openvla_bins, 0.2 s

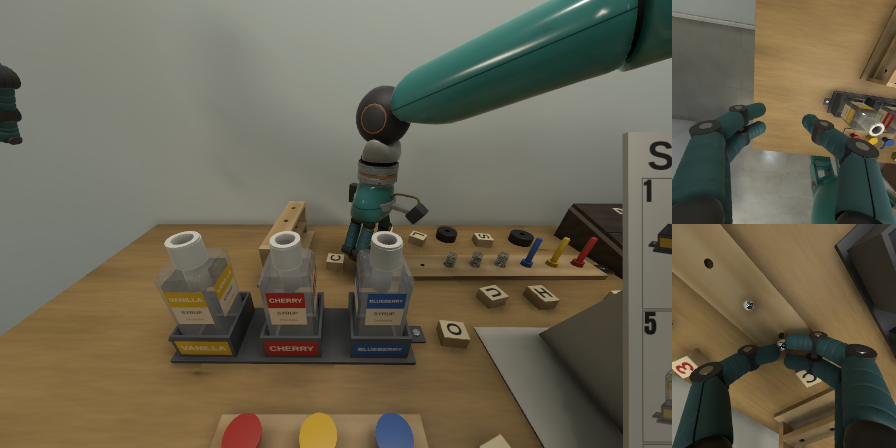R 60 62 413, -1 87 50, -63 38 -68, 4, tips 0 -12 129, 12 10 131, -12 7 130. L -367 -96 224, 0 87 50, 100 -4 7, 40, tips 0 29 145, 12 -28 147, -12 -28 146. Base. Head 0 30. Camera 286, 0 -87 -50

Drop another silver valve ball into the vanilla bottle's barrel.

115 113 110 128 142 136 4 128 128 128 128 128 128 128 128 128 128 128 128 128 128 128 82 128 128 128 128 128 128 128 128 128 128 128 128 128 128
